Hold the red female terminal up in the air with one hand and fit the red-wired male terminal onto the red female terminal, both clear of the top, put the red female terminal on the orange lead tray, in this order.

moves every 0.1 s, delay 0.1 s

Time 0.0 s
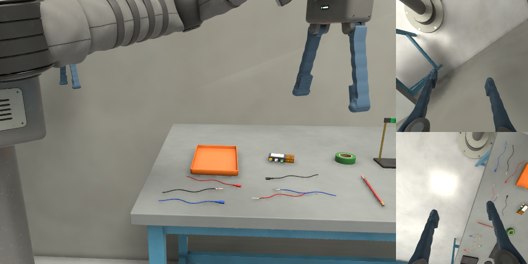C517 R554531387500600500465500594124e492489438 L366558597500600500434500575124e306505539

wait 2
R500499499
R501498496498500500500
R502497493497500499500
R503496490495500499500
R503494487494500498500e504509498
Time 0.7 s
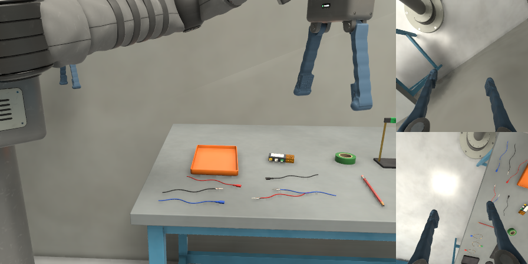C517 R554530386501600498465502594124e493490438 L366558597500600500434500575124e306505539

R503492484493499498500e505511498
R503490482491499498500e506513497
R504488480490499498500e506514496
R504486478488499498500e507516496
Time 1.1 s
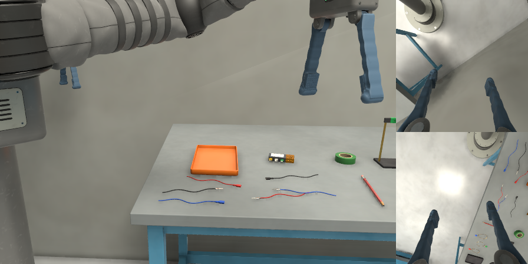C517 R555527380503599489464511593124e494493437 L366558597500600500434500575124e306505539

R504484476487499498500e507517495
R504481475485498498500e507519495
R504478475483498498500e508521494
R504475476481498498500e508524493
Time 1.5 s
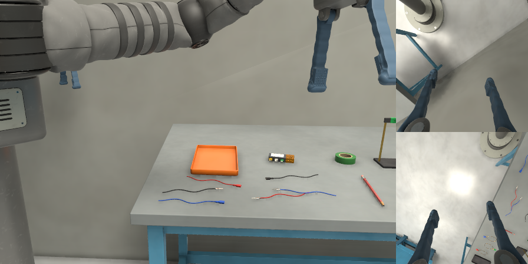C517 R557522372505597474463526589124e496498436 L366558597500600500434500575124e306505539

R503473476480498498500e508526492
R503470478478497499500e508527492
R502467481477497499500e507528491
R502464485475497500500e507530490
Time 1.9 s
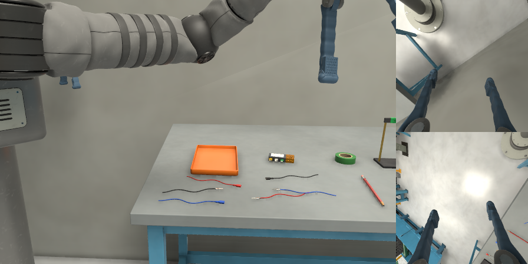C517 R558512365508588453461546580124e499506433 L366558597500600500434500575124e306505539

R501462490473496500500e506533488
R500460495471496501500e506535487
R499460502470496502500e505537486
R499460509468496503500e504537484
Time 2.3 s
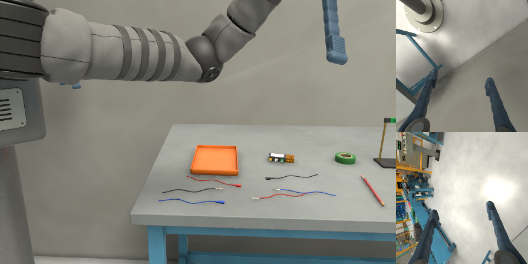C517 R558499361511569429458568560124e501516430 L366558597500600500434500575124e306505539

R498461518467495503500e502539483
R497463526465495504500e501540481
R496466536464495505500e500541480
R496472545462495505500e499542477
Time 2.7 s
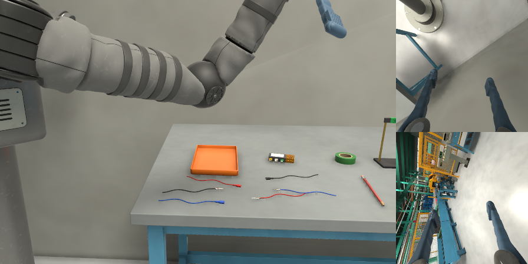C517 R557486368513538408453584528124e502529425 L366558597500600500434500575124e306505539

R495478554461495506500e497543476
R493487563460495507500e495543474
R491497571459496507500e493543472
R489509578457496507500e491544469
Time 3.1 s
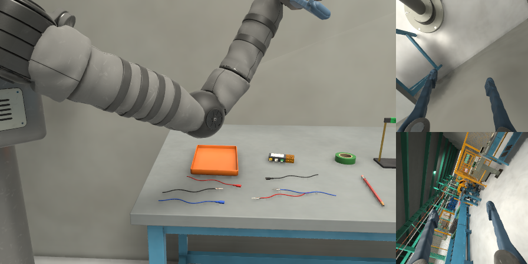C517 R555479386518496402446583486124e501543417 L366558597500600500434500575124e306505539

R486523584456495507500e489544466
R481537587455495507500e487543464
R476550587455495507500e486541460
R475551575454496500500e493533452
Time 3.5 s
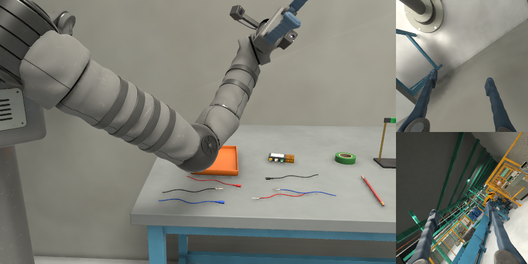C517 R550487414526450417442561446124e497558406 L366558597500600500434500575124e306505539

R482536550457497491500e508517441
R491519524461496483500e522500432
R498509508464496479500e529486428
R501509501465495480500e528479426
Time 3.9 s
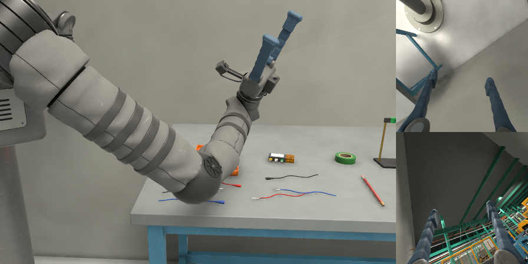C517 R545498431522415452449533420124e498566388 L366558597500600500434500575124e306505539

R504515498464495482500e525474426
R506522494463495484500e520469425
R509529490462495487500e516465425
R511535484461495489500e511461426
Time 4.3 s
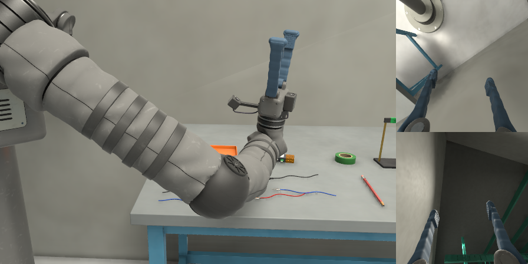C517 R546504430505400492459506409124e507558364 L366558597500600500434500575124e306505539

R513540477460496492500e505458428
R515544469460498495500e500454429
R516547460460499498500e495451432
R517548451461500500500e491448436
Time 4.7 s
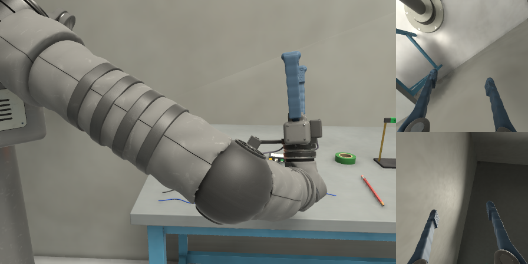C517 R550518422496407537462467413124e509545339 L366558597500600500434500575124e306505539

R508548449461499499500e487447441
R478541474465493491500e490457460
R443530510473483480500e498475484
R417522538483475471500e506491505
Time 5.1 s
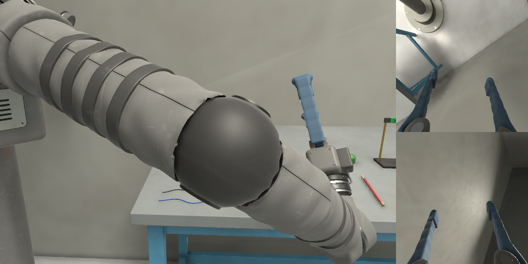C517 R549533409490432573462435434124e506528320 L366558597500600500434500575124e306505539

R409521545489471466500e511500517
R409524538492470464500e513502522
R415528529493471463500e513501522
R423533521495471462500e513500523
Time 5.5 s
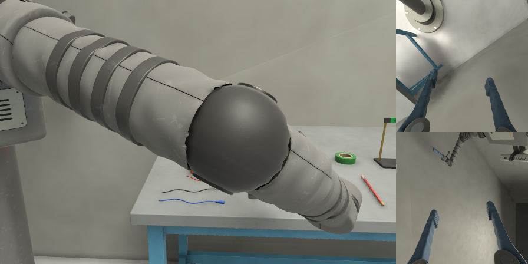C517 R520540422446455571460440431124e508525322 L366558597500600500434500575124e306505539

R433537513496472461500e513498523
R443540507497473461500e513497523
R454542503498475461500e512495522
R466543500500476461500e512494522
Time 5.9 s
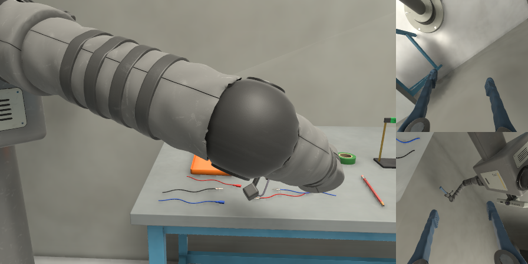C517 R498553426415489551460453421124e512525329 L366558597500600500434500575124e306505540

R478544498500477461500
R489543497501478462500
R499541497501479463500
R508537498502480464500
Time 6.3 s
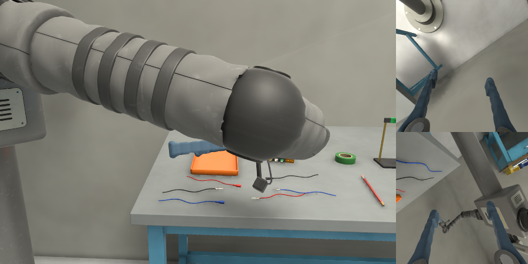C517 R491567425408528527465471411124e516523336 L366558597500600500434500575124e306505540

R517534499502481464500
R523530501502482466500
R528525503502483467500
R532520505502484468500
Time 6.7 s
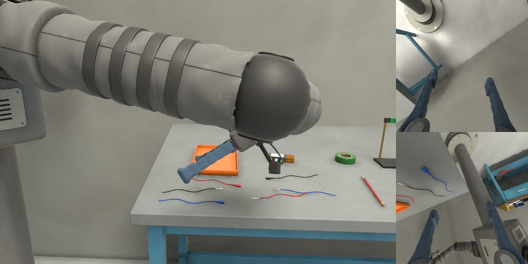C517 R496579425422562510476485404124e519520342 L366558597500600500434500575124e306505540

R535515506503485470500
R537511508503487471500
R537507509503488473500
R536503510503488475500
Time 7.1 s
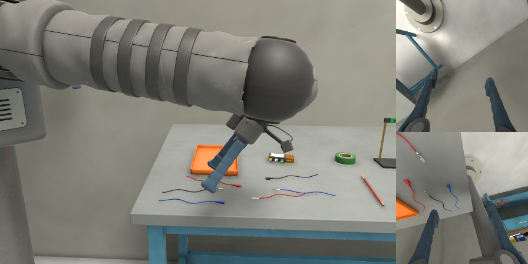C517 R508584427447585501489494401124e521515347 L366558597500600500434500575124e306505540

R535499511502489476500e503492510
R534496512502490478500
R532494512502491480500
R530493512502492482500
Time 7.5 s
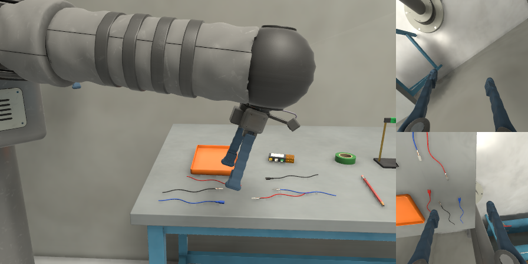C517 R519584431471596498501498400124e522512350 L366558597500600500434500575124e306505539

R526493511502493484500
R523492510502494485500
R519492508502495487500
R517492507502496490500
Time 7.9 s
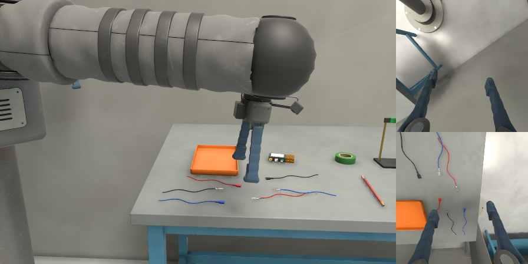C517 R528581434490599499509500400124e523510353 L366558597500600500434500575124e306505539

R513494506501496492500
R510495505501497494500
R506497503
hold
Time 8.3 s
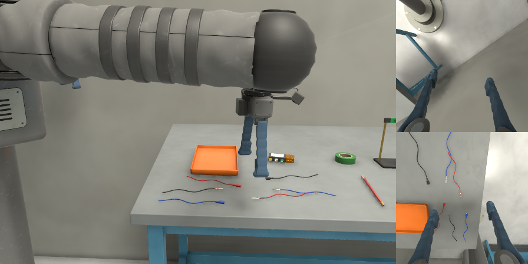C517 R533579436499600500513500401124e523508354 L366558597500600500434500575124e306505539

R501500500500500499500
hold
R500500500
hold
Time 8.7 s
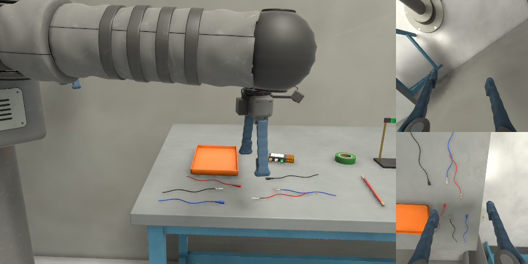C517 R533579436500600500513500401124e523508354 L366558597500600500434500575124e306505539

hold
R500505500500500500460
R500510500500500500460
R500517500500500500460
R501521500
R501524500500500500460
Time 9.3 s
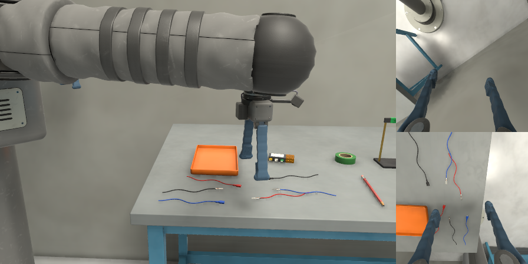C517 R533583437500600500513500401106e523509354 L366558597500600500434500575124e306505539

R500525500500500500460
R500523500500500500460
R500521500500500500460
R501516500500500500460
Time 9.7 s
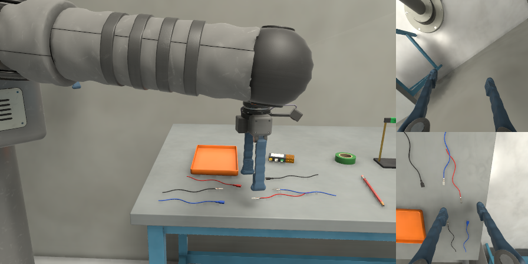C517 R533591437500600500513500401066e523512355 L366558597500600500434500575124e306505539

R500512500500499500463
hold
R500503500
hold
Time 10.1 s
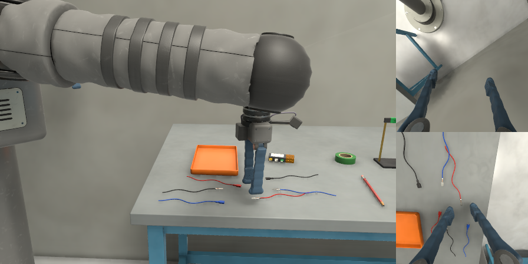C517 R533594437500600500514500401035e523515355 L366558597500600500434500575124e306505539

hold
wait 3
R500501500500501500500
R500504500
R500506501
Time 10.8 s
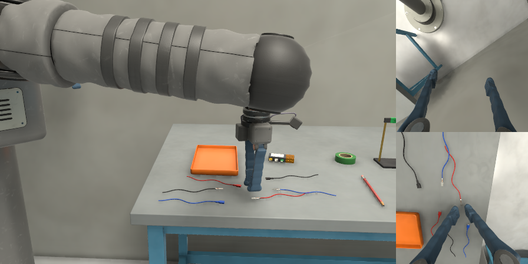C517 R533595437500600500513500401015e523515355 L366558597500600500434500575124e306505539

R500507501500501500500
R500507501
R500507500
R500507500500501500500
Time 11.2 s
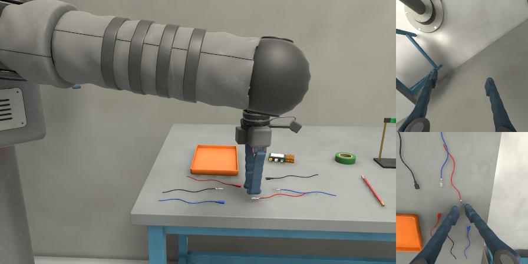C517 R533597437500600500513500401015e523516356 L366558597500600500434500575124e306505539

R500506500
R500506500
R500506500
R500506500
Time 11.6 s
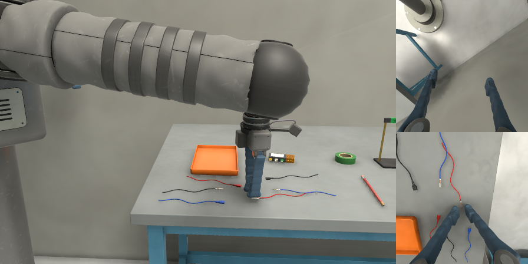C517 R533599437500600500512500401015e522517356 L366558597500600500434500575124e306505539

R500506500
R500506500
R500506500
R500506500
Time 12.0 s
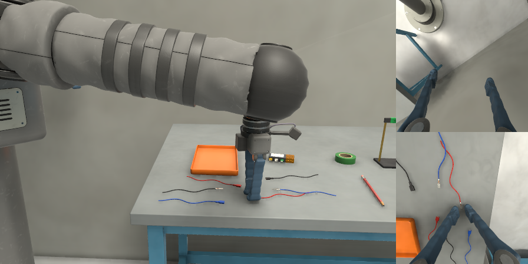C517 R533601437500600500512500401015e522518356 L366558597500600500434500575124e306505539

R500506500
R500506500
R500500500
hold
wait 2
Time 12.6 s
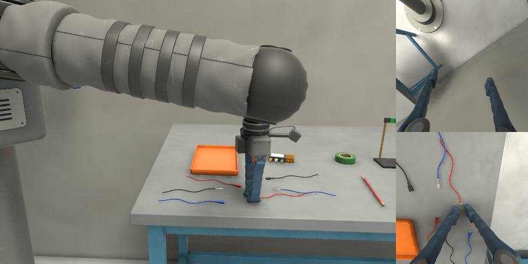C517 R533602437500600500512500401015e522518356 L366558597500600500434500575124e306505539

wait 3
R500499500
R499499500501500499500
hold
R499501500
R499503500
R500504500
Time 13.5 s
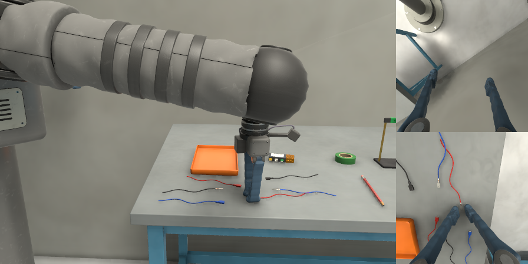C517 R533602437501600501512501401015e522518356 L366558597500600500434500575124e306505539

R500503500
R500503500499500500485
hold
hold
hold
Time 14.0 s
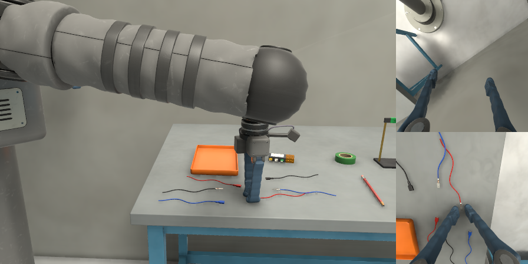C517 R533602437501600500512500401015e522519356 L366558597500600500434500575124e306505539

hold
hold
hold
hold
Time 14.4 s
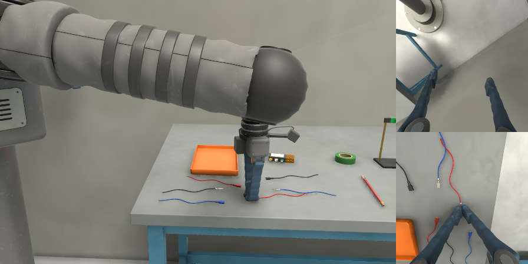C517 R533603437501600500512500401000e522519356 L366558597500600500434500575124e306505539

hold
hold
R500498499 L508500497499508498460
R499494499 L517501493497518497460
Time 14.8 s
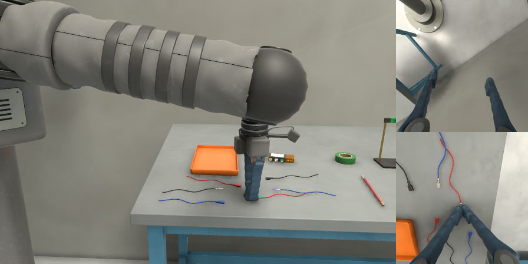C517 R533603437501600500512500401000e522519356 L366558597500600500434500575124e306505539

R497488500 L531502487495532494460
R493483500 L541502482494542491500
R486478499 L550503476494551487460
R479473497 L555503471494557484460
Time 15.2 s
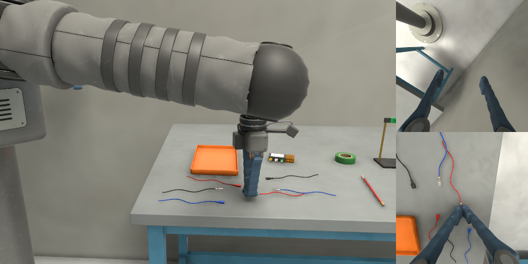C517 R532599437501600500512500401000e522517356 L376559592506600493465508593084e310505541

R480466497500500501500 L557503467494560481460
R486460498 L558502466495560479460
R493455501500499501500 L557502464497558476467
R497454503500496501500 L556502463498557474500
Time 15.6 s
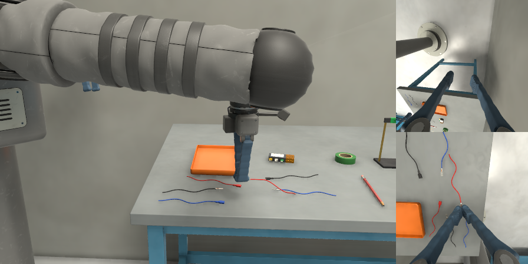C517 R526587436501600500512500401000e522513353 L395560582517596478535515593044e317507545

R496457509500488500500 L555502461499555472500
R495463514499479500500 L554502460500553470500
R494471519499473500500 L553503459501551468500
R493478521499470500500 L551502459502549466500
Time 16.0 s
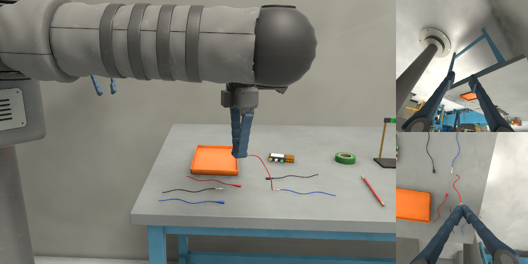C517 R524573439501600500527500404000e523506354 L414560569528588462585495553038e325511547

R493484522500469500500 L550502458503546465500
R493488523500469500500 L549502458503544463500
R493490522500469500500 L547501458504541461500e520518502
R493492522500469500500 L546501459505539460500
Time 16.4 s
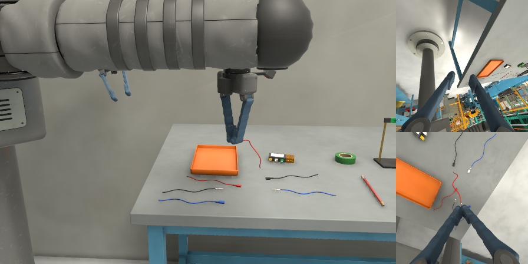C517 R522568446500600500559500419000e524502362 L430561554537576447591458502038e332517549

R493493522501469500500 L545501460506535459500
R493495522501469500500 L544501460506533458500
R493496522500469500500 L544501461507530457500
R493496523500469500500 L542502462507527456500
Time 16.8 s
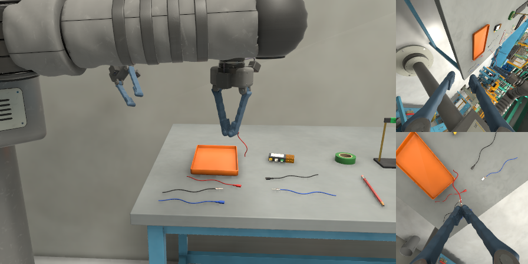C517 R520566454500600500584500445000e524499369 L446561541544561434555424466038e340523549

R493496523500469500500 L541502463508524455500
R493497522500469500500 L540502464509521455500
R493497522501468500500 L539501465510518455500
R493497522501469500500 L539501467510515455500
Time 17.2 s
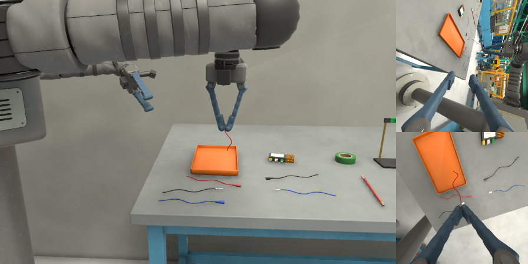C517 R518565461500600500598500479000e524496377 L459562528551543425499414450038e348534547

R493497522500469500500 L538501469511512456500
R493497522500469500500 L537501470511510456500
R493497522500469500500 L536501471512507457500
R493497522500469500500 L536502472513504457500
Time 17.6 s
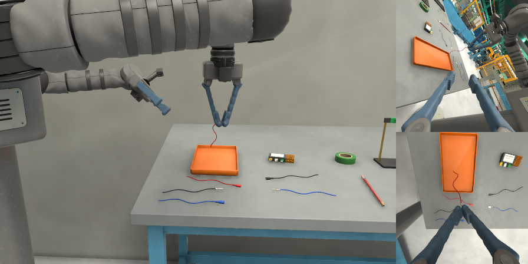C517 R515564469500600500599500515000e523494385 L472562518556525421451433444038e355545542

R493497523500469500500 L535502474514502458500
R494497522500469500500 L534502475514499459500
R494498519501472500500 L533501477514498462500
R495498516501477500500 L532501477514496466500
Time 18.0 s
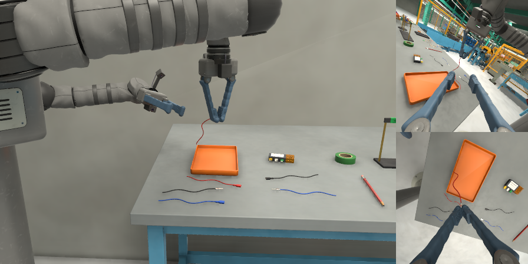C517 R513563476500600500587500549000e521491392 L484563509562508422426473438038e363556535

R496499512501484500500 L531501475510496477500
R498499509500489499500 L529501472
R499499505500493499500 L528500470502499496500
L526500471
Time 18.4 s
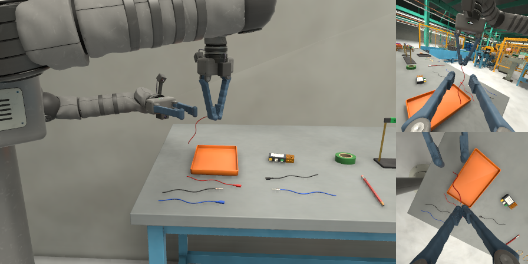C517 R512562480500600500576500565000e519490397 L494563500566500425425499434038e370564527

R500500500500499500500 L523500475
L519501478
L514500483
L510500488
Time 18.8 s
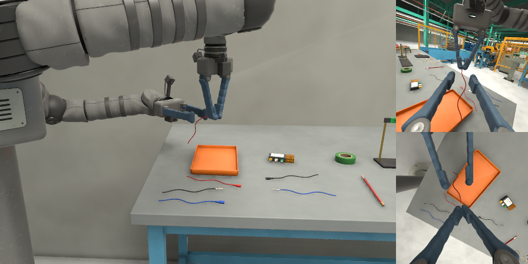C517 R512562480501600500575499566000e519490397 L501563492566500425425500434038e376566524

L506499493
hold
L501500499
hold
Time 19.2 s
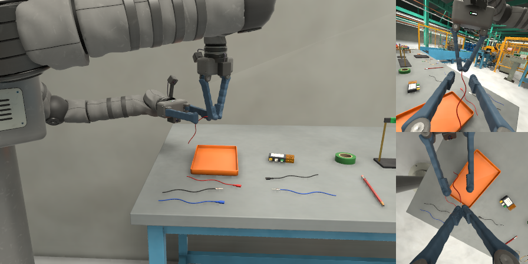C517 R512562480501600500575499566000e519490397 L504563489566500425425500434038e378566523

hold
L502500498500500500477
L505500495
L509500492
L511500489
L511500489
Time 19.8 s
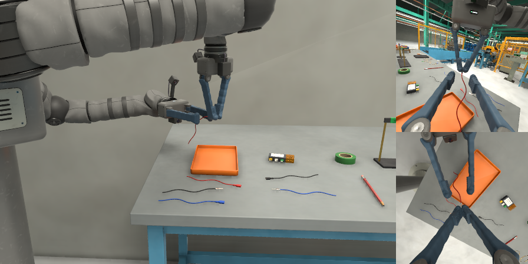C517 R512562480501600500575499566000e519490397 L505563488566500425425500434034e380566522

L509500490
L507500493
L505500495
hold
